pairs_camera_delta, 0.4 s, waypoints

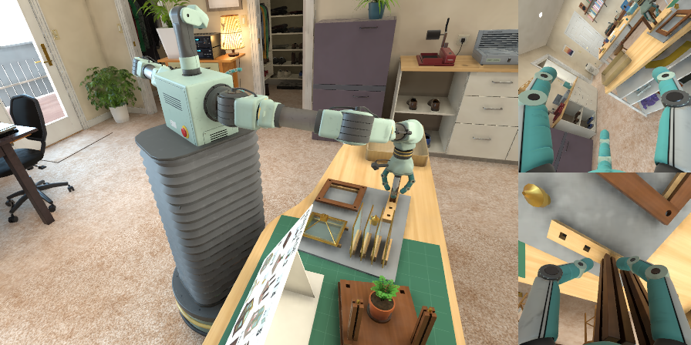R 507 68 1084, 7 85 52, 48 -49 73, 40, tips 0 -28 146, 25 14 146, -24 14 146. L -109 -457 1528, 96 20 -21, -29 78 -55, 142, tips 0 82 147, 71 -41 147, -71 -41 147. Base. Camera 740, -7 -85 -52

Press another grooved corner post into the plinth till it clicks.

R: position x=+0 y=+5 z=+3 grip=-5 thumb thumb_x=+0 thumb_y=+5 thumb_z=+0 index index_x=-4 index_y=-2 index_z=+0 middle middle_x=+4 middle_y=-2 middle_z=+0 | L: position x=+0 y=+0 z=+0 rotation rx=+0.0 ry=+0.0 rz=-0.1 | base forward=+0 left=+0 turn_left=+0.0
